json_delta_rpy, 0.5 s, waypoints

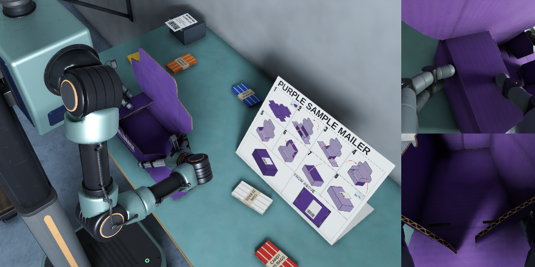R 295 -108 26, 5 85 -53, 100 -6 0, 126, tips 0 -89 137, 12 80 141, -12 80 143. L 307 106 88, 46 -58 -68, -44 -81 39, 63, tips 0 47 145, 12 -25 141, -12 -40 147. Base. Camera -157 -857 1150, 41 50 -77, 77 -64 0

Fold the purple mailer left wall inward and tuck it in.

{"right": {"position": {"x": -0.9, "y": 2.0, "z": -2.9}, "rotation": {"roll": -0.1, "pitch": 0.2, "yaw": 0.0}, "thumb": {"thumb_x": 0.0, "thumb_y": 12.5, "thumb_z": 6.5}, "index": {"index_x": 0.0, "index_y": -12.7, "index_z": 5.1}, "middle": {"middle_x": 0.0, "middle_y": -10.7, "middle_z": 4.2}}, "left": {"position": {"x": -0.4, "y": -4.7, "z": -24.8}, "rotation": {"roll": 4.5, "pitch": -3.1, "yaw": -1.7}, "grip": 0.47, "thumb": {"thumb_x": 0.0, "thumb_y": -6.9, "thumb_z": 0.0}, "index": {"index_x": 0.0, "index_y": -11.8, "index_z": 5.9}, "middle": {"middle_x": 0.0, "middle_y": 4.4, "middle_z": 0.0}}, "base": {"forward": 0.1, "left": 0.0, "turn_left": 0.0}}
